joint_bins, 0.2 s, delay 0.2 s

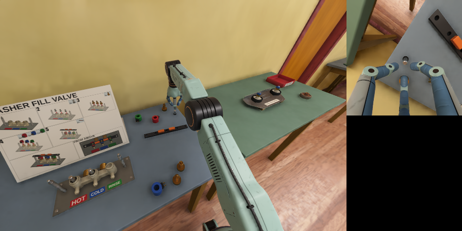R joints 3 54 29 -3 86 -104, 675 -52 1015, 3 -7 -100, -19 98 -7, 29, tips 0 -22 146, 20 12 146, -20 11 147. Torso joints 260. Base. Camera 52 182 1516, 70 -25 -67, -33 -94 0

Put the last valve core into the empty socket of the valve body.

128 128 136 128 121 128 53 128 128 128 128 128 128 128 128 128 128 128 128 128
